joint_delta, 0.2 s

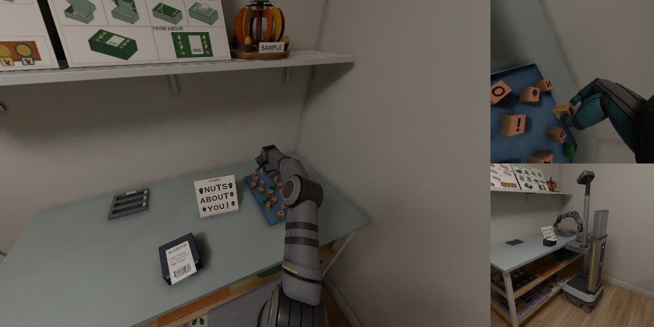R joints 37 57 31 58 -34 31 -18, 666 -223 74, 4 -31 -95, 99 13 -1, 7, tips 13 24 104, 14 50 105, 5 37 55. Torso joints 472. Base. Camera 21 127 678, 74 -28 -62, -36 -93 0

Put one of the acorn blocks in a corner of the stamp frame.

R547537586474524524351493t501509498i501490497m500500499 B500500500
